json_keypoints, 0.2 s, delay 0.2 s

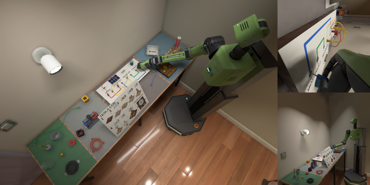R 535 -430 58, 49 -69 -53, 82 57 0, 0, tips 19 35 106, 19 56 108, 6 45 63, -10 43 55. Base. Camera 702 442 1238, -9 -43 -90, -98 18 1
{"arm": {"points": [476.4, -346.4, 121.4, 526.3, -435.6, 57.6, 543.1, -423.9, 57.7], "thumb": [19.0, 35.1, 105.5], "index": [19.1, 55.8, 107.7], "middle": [6.2, 45.2, 62.5], "ring": [-9.8, 42.9, 55.4]}, "base": [0.0, 0.0, 0.000]}

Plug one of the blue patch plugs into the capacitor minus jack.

{"arm": {"points": [477.2, -347.9, 119.3, 527.2, -436.9, 55.5, 543.7, -425.4, 55.6], "thumb": [20.8, 44.0, 101.6], "index": [20.6, 46.8, 101.9], "middle": [6.3, 44.8, 62.9], "ring": [-9.8, 42.5, 55.8]}}
